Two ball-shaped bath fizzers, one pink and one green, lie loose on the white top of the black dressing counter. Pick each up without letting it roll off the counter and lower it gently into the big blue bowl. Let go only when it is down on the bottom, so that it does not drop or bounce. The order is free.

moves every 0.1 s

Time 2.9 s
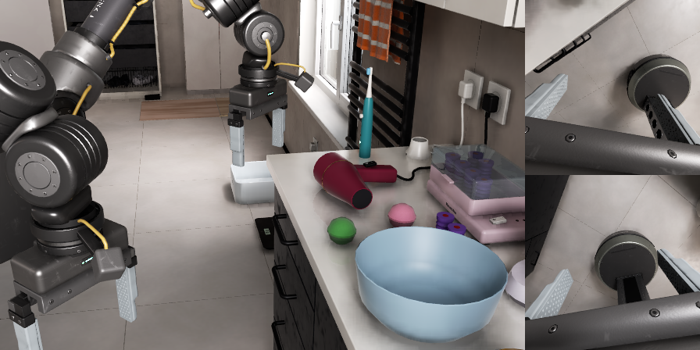C523 R455607378500600500441500419110e397506361 L502597495500600500442500419110e455510535

L526512497498500497500
L541518496497500497500
L550522494497500497500
L554524493498500496500
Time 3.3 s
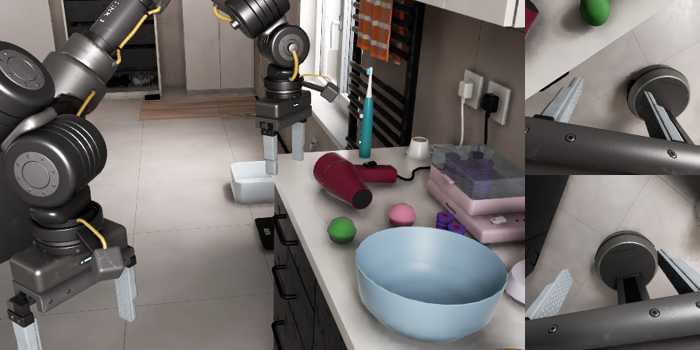C523 R454607378500600500441500419110e397506361 L516603493503600496441499419074e465515532

L553525494498500495500
L549530494497500495500
L545535495497500495500
L532536497
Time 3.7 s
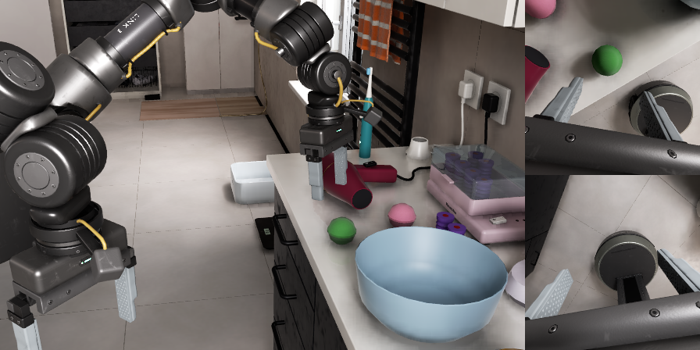C523 R454607378500600500441500419110e397506361 L536615491509599493441500419074e478523525

L518533498498500497500
L506520498
L501507499
hold
